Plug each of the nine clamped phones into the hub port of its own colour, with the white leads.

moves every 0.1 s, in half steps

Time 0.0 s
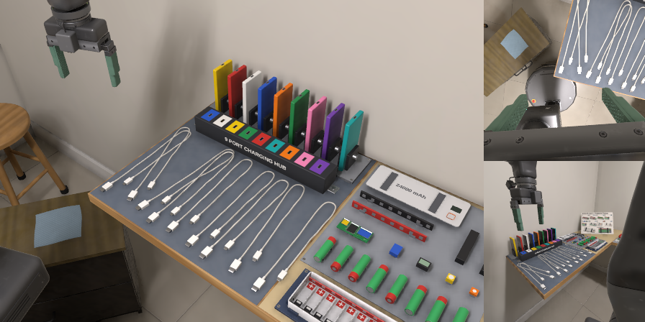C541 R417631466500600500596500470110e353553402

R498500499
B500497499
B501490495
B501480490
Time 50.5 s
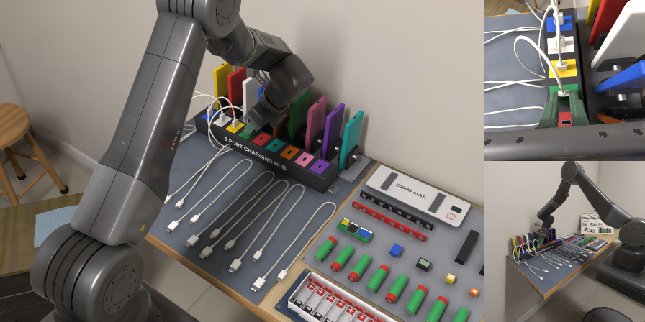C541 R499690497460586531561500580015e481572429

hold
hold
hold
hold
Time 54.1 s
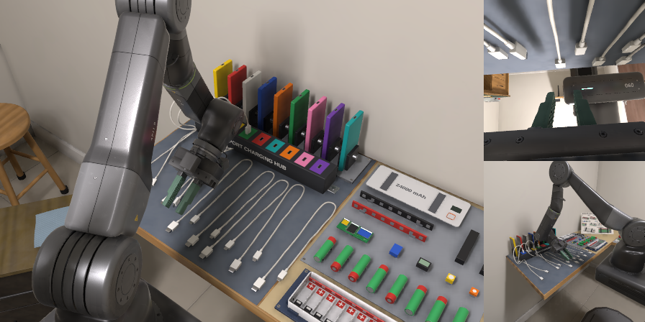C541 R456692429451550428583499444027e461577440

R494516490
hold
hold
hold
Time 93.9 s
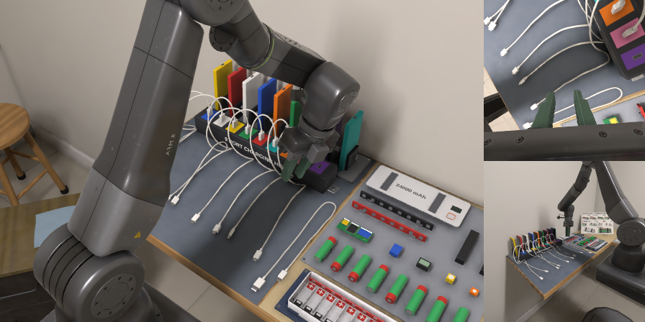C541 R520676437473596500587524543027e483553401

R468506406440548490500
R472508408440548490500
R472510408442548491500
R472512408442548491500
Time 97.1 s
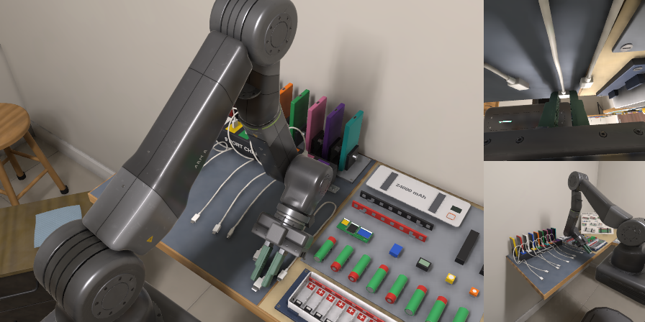C541 R503704391455564438581500442015e500578420

hold
hold
hold
R498484499
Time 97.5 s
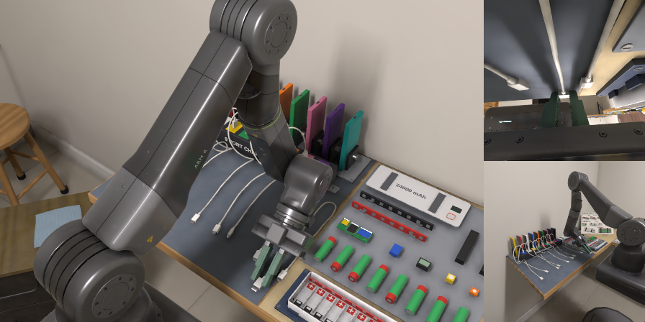C541 R503703391455564438581500442015e500578421

R499464502503500499500
R503440508511494501500
R506426519521484504500
R514426540539472506500
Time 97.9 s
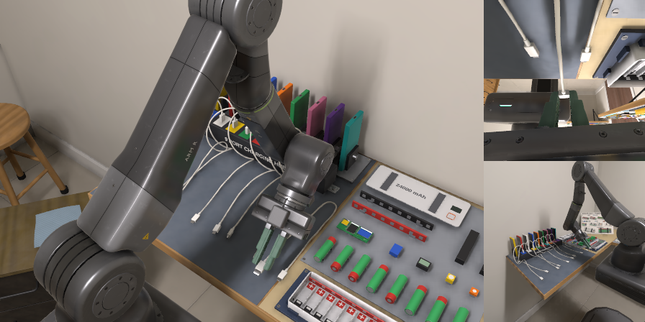C541 R504691395459570442586508449015e494568414

R523436561554462509500
R531454576561458508500
R534470584563456509500
R536480585563456509500
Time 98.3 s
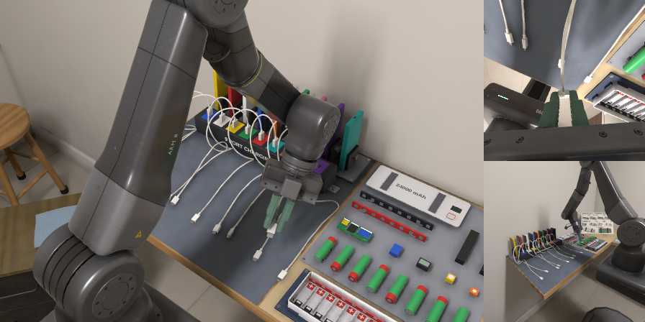C541 R511682411468589466595529487015e484555404

R537482583563456509500
R540482582563456509500
R540482582563456509500
R540484582564456510500
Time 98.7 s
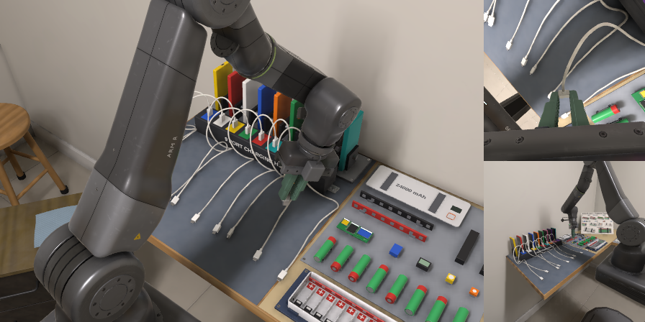C541 R519678429467594499590532531015e484552400

R539486580565456508500
R541488579563458509500
R543492580563458509500
R551504581561458508500
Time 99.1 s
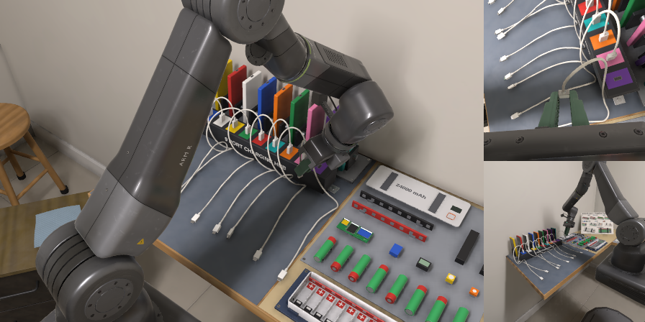C541 R528676446457586528572514568015e494557399

R556514581555462507500
R553524573535476506500
R543530562516490504500
R530530544
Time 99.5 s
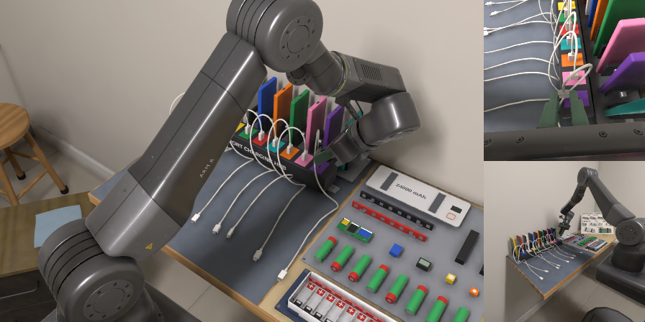C541 R539682461449576539560500580015e507572406

R518526527
R509520513
R502514505
hold
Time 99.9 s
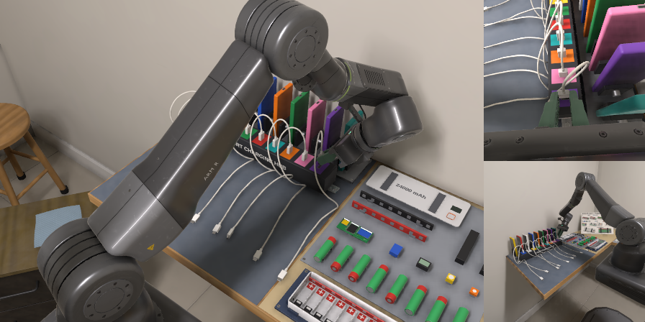C541 R541686464449576539561500580015e510577409

R496502498
hold
hold
R500504500
R500510500
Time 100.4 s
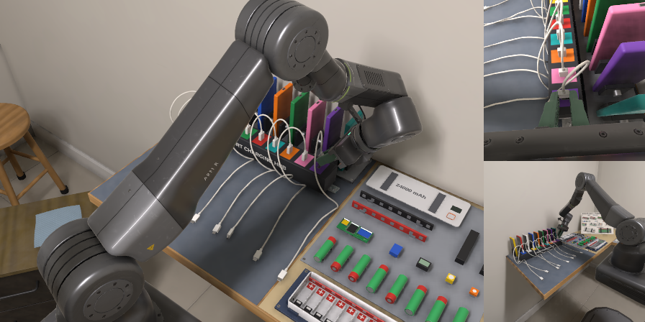C541 R541686464449577539561500580015e510577409

R500512500
R498508499
R498508499
R498510499
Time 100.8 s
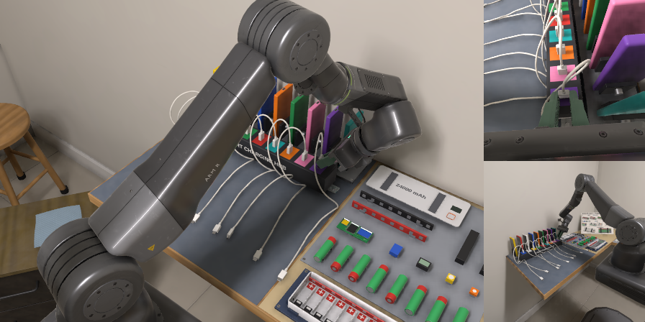C541 R541689464449576539561500580015e511579410

R498514499
R498520499
R498524499
R497524501
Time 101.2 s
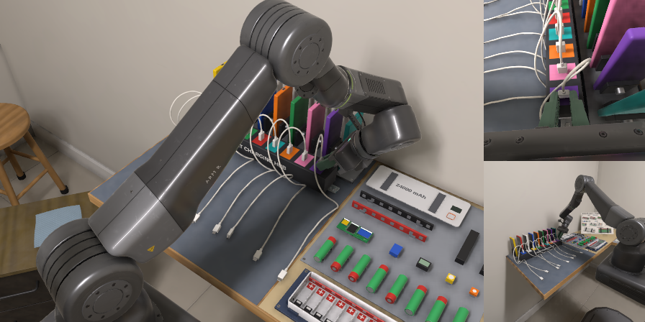C541 R541690464448576540560500580015e512581410

R498520499
hold
hold
R498510499
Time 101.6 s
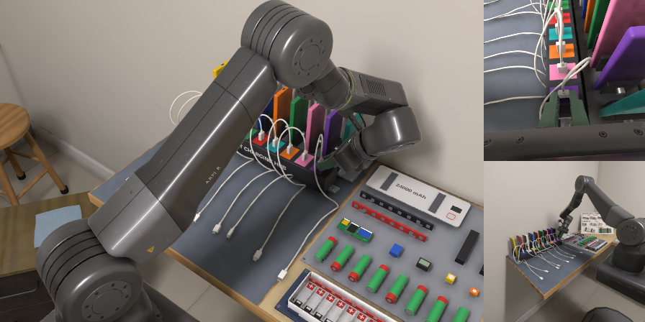C541 R541690464448575540560499580015e512581410

R498502499496500496510
R498500499496500496508
hold
R498500499
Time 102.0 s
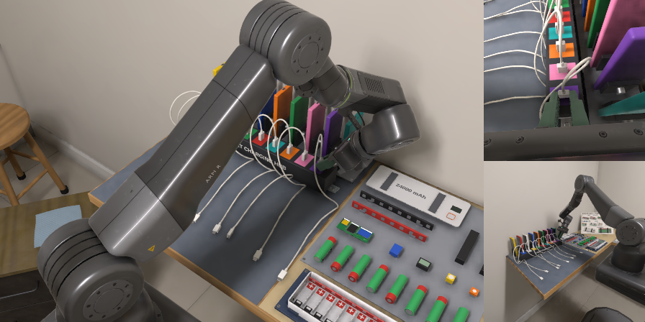C541 R541690464449576539560500580015e511580410

hold
R498498499500500500500
R497496496
R503488490
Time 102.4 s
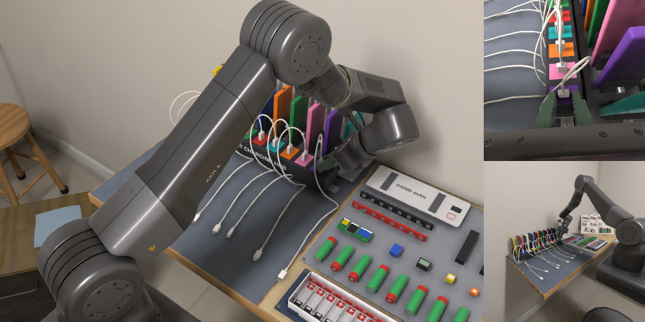C541 R542690464449577539560500580023e511580410

R506476479
R498458459
R484442443498502499500
R462432428486510497500
